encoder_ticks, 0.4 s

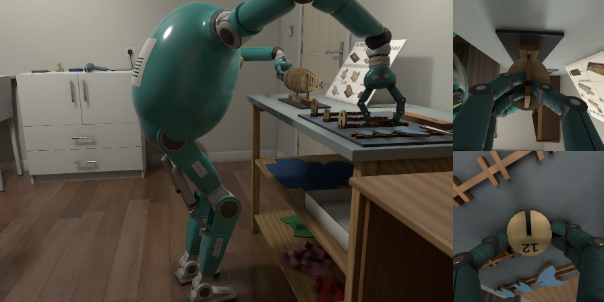R joints 55 111 -57 101 91 -68 51, 376 -594 830, -6 -24 -97, 80 -59 10, 58, tips 0 -37 146, 12 37 147, -12 39 146. L joints 70 64 -42 79 -43 80 5, 518 166 905, -21 -86 -46, 97 -24 1, 0, tips 0 8 145, 12 -9 146, -12 -9 146. Torso joints 407. Base. Camera -480 -1473 1017, 37 90 -24, 92 -38 -1
2669,3312,1403,3201,3087,1272,2627,58,0,-37,146,12,37,147,-12,39,146,2847,2782,1571,2943,1554,2957,2109,0,0,8,145,12,-9,146,-12,-9,146,407,0,0,2048

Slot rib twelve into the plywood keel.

2669,3311,1403,3199,3088,1271,2625,57,0,-38,145,12,37,146,-12,34,147,2847,2782,1571,2943,1554,2958,2109,0,0,-12,134,12,7,138,-12,8,138,407,0,0,2048
